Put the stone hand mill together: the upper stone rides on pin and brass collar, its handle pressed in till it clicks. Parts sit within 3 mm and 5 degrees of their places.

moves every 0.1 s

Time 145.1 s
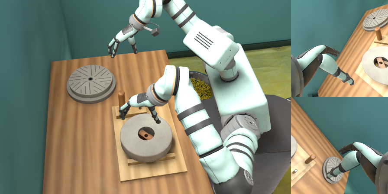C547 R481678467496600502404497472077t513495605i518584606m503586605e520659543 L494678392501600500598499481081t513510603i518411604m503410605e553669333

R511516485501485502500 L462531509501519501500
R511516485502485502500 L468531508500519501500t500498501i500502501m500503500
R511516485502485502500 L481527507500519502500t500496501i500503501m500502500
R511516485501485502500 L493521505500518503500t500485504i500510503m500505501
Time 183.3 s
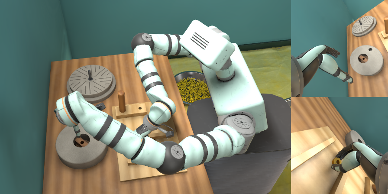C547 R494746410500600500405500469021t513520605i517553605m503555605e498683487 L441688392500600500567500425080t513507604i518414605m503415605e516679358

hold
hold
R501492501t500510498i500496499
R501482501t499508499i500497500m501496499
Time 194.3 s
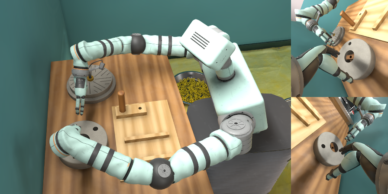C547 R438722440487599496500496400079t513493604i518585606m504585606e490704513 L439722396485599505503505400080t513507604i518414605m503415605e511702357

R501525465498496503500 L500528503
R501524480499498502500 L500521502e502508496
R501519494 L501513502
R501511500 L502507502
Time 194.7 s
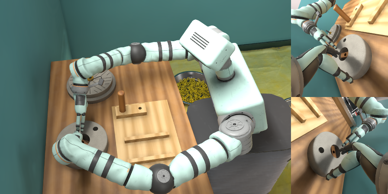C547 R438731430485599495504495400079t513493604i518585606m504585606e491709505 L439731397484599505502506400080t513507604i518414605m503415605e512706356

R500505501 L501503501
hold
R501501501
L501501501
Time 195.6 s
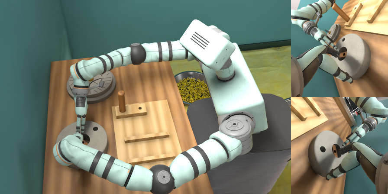C547 R438734430485599494503495400079t513493604i518585605m504585606e491710506 L439734397484599505502506400079t513507604i518415605m503415605e512708355

R501517502t500501500i499500500 L500517501
R501516501t500502501 L500517501
R501515501t500507501i500496501m500498500 L501514501
R501512501t500498500i501500500m500500499 L502511501
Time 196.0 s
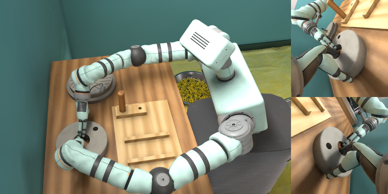C547 R438741430485599494503495400075t513497605i517584606m504584606e491714507 L439741397484599505501505400078t513506604i518415605m503415605e512711355

R501507501 L501507501
Ri500503499
Rt500503500i500499500m500499500 L501501501
Rt500507501i500496501m500497501 Lt500497500i500503500m500502500
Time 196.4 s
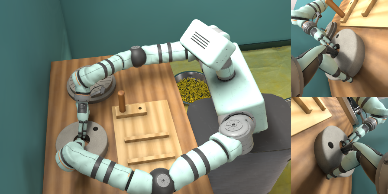C547 R438742430485599494503494400076t513495605i518585606m503584604e491715507 L439742397484599505501505400078t513506604i517415605m503415605e513712355

Rt500509501i500494501m500496501 Lt500494500i500505500m500505500
Rt500508501i500494501m500495501
Rt500508501 Lt500495500i500506500m500505500
Rt500509501i500496501m500494501 Lt500495500i500507501m500505500
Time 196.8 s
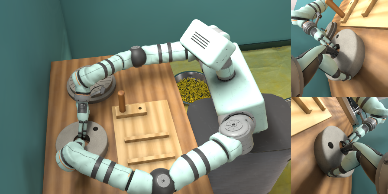C547 R438742430485599493503494400068t513501606i518580606m503583605e491715507 L439742397484599505501505400067t513500604i517418605m503421605e513712355

Rt500510501i500496501m500493501 Lt500499500i500507501m500505500
Rt500511501i500495501 Li500507501m500499500
Rt500512500i500493501m500493500 Lm500499500
Rt500513500i500492501m500493500
Rt500514500
Rt500517500i500491501m501494500 Li501506500
Rt501518500i500490501m501493500
Rt501519499i500489500 Lt500492501i500505501m500502500
Rt500521499m500492500 Lt501479500i500513501m500507500
Rt500522499i500488500 Lt501466496i500522500m500511499
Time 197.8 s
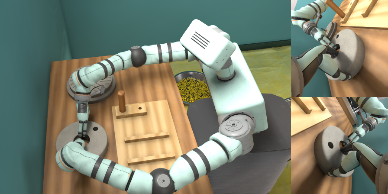C547 R438742430485599494503494400064t513502605i518578606m504580605e491715507 L439742397484599505501505400065t513498605i517421605m503421605e513712355

Rt501524499i500488501m500491500 Lt502464494i500525499m500513499
Rt501525498i500487501m500490500 Lt502464494i500524499m500514499
Rt501526498i500486501
Rt501527498
Rt501528497i500484500m500489500
Rt501529497
Rt501531497i500483500
R501502503 L500501499
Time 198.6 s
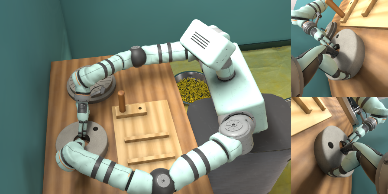C547 R438742430485599494503494400063t513502605i518577606m504579605e491715507 L439742397484599504501505400062t513497605i517423605m504421605e513712355

R500502506t501533496i500482500m500488500 L500501496
R500501507501500500500t501533495i500480500m500487499 L500501495
R500500507 L501499495
R500498506t501529496i500476500m500483499 L501498496t502468494i500527498m500517498
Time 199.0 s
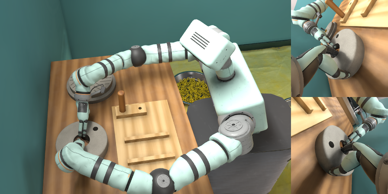C547 R438743431485599494503494400063t513506606i517581605m504583605e491715508 L439742396484599505501505400062t513494605i517420605m504419605e513712355

R500496505 L501496496
R501494505 L501494497
R501493505 L501492497t501467494i500527499m499516499
R501491505t501530495i499476500m500484499 L502490497
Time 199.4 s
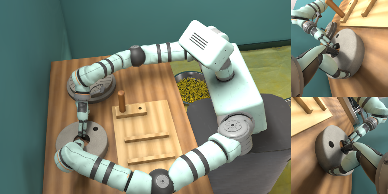C547 R438742431485599495503496400063t513507606i518582605m504583605e491715508 L439742396485599504501504400062t514493605i518419605m505418605e513712355

R501489505 L502489497
hold
R503491505
hold
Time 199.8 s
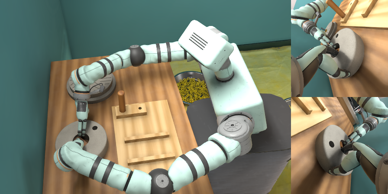C547 R438741431485599495503496400063t514507606i517582605m504583605e491714508 L439741396485599504501504400062t514493605i518419605m504417606e513711355

hold
R502487505 L503486498
R502479505 L503478498
R502470505 L503470498
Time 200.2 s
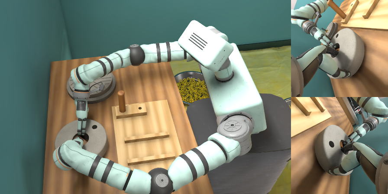C547 R438739431485599495504496400063t514507606i517582605m504583605e491712508 L439738396485599504501504400062t514493605i518419605m504417606e512709355

R502464505 L503464498
R502455506 L503455499
R502449509 L503448502
R502450520499499501500 L504449513501498501500
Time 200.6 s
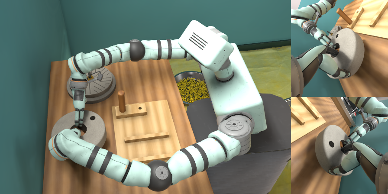C547 R438723432485599496503496400063t514507606i517582605m504583605e491703506 L439723396485599504501504400062t514493605i518419605m504417606e511701358

R501456534499498501500 L504456527
R500469546498497500500 L504469540500497501500
R499481553498496500500 L505481547500495501500e495488514
R499489555499496501500 L505488549501495501500
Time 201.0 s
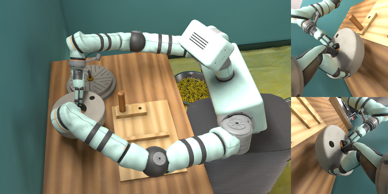C547 R437712448485599494508495400063t514507606i517582605m504583605e491699516 L439712413485599502506503400062t514493605i518419605m504417606e508695365

R499491555499496501500 L505490548501496501500
R500492556499496500500e505496530 L506492549501496501500
R500492556499496500500 L505492550501496501500
R500492556499497500500 L505491550501496501500
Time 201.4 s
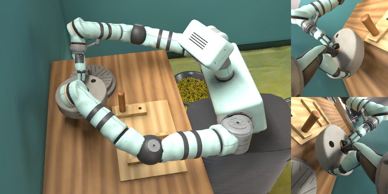C547 R435712470485599493514495401063t514507606i517582605m504583605e493700529 L440711435485599501512503401062t514493605i518419605m504417606e505693375

R500492556499497500500 L505491549501496501500
R499492555499496501500 L505492549501496502500
R499492555499496501500 L505492549501496502500
R500493555499496500500 L505492549501495501500e501489536
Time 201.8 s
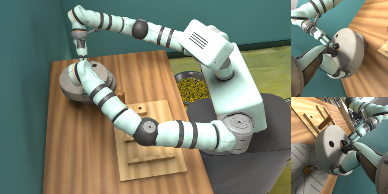C547 R434712492485599492520495402063t514507606i517582605m505583605e496700538 L440711457484599500517503402062t514492605i518419605m504417606e502691391

R500493554499496500500 L506493548501495501500
R501495548 L505494542
R502497539499499501500 L504496533501498502500
R503497528 L504497522
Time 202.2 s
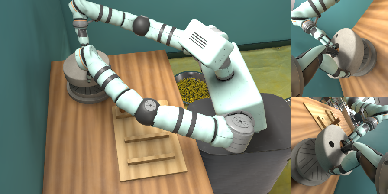C547 R433713510486599491524494403063t514507606i518582605m505583605e497698542 L441712475485599499522502402062t514492605i518418605m504417605e504689408

R503496519 L503496512
R503495512 L503494505
R504494507499500500500 L503493501
R504493505
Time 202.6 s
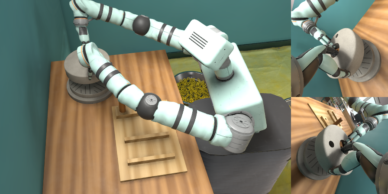C547 R432715516486599491525494403063t514507606i518582605m505583605e498698542 L441714481484599499523502403062t514492605i518418605m504417606e505689413

R504492504
hold
hold
R504493504 L503493497
R505495503499500502500 L503495497501500502500
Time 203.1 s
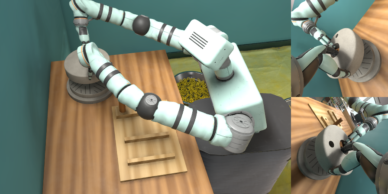C547 R432715516486599491525495403063t514507606i518582605m505583605e498698542 L441714481484599499523503403062t514492605i518418605m504417606e505690413

R505497503 L504497496502500503500
R505497503499501502500 L504498497502500503500
R504497503 L504497497
R504497504499500501500 L504497497
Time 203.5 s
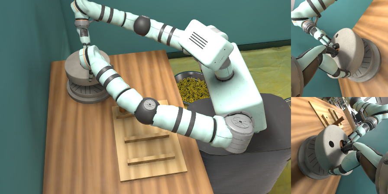C547 R432717515484598492524496403063t514507606i518582605m505583605e499700545 L441717481482598500522504403062t514492605i518418605m504417606e504691409

R504497504 L504497497
R504498504 L503497497
R504498504 L503497497
R504497504 L503497498
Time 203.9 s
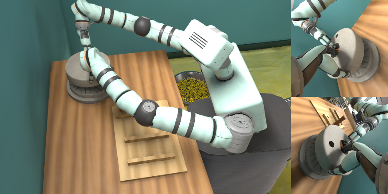C547 R433719515484598492525496403063t514507606i518582605m505583605e499702546 L441719481482598500522504403062t514492605i518418605m504417606e503693408

R504497504 L503497497
R503498504 L503497497
R503498504 L503497497
R504498504 L503497497
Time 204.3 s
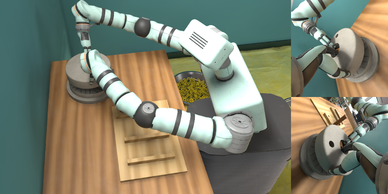C547 R433722516484598492525496403063t514507606i518582605m505583605e499704546 L441721481482598500522504403062t514492605i518418605m504417606e503694408

R504497504 L503497497
R503497504 L503497497
R503497504 L503497497
R504498504 L503497497
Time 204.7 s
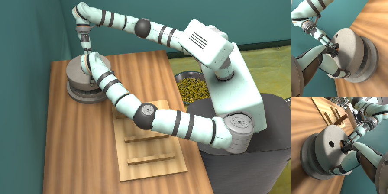C547 R433724516484598492525496403063t514507606i518582605m505583605e499705547 L441724481482598500522504403062t514492605i518418605m504417606e502696407

R504498504 L503497497
R503497504 L503497497
R503497504 L502497497
R503497503 L502497497
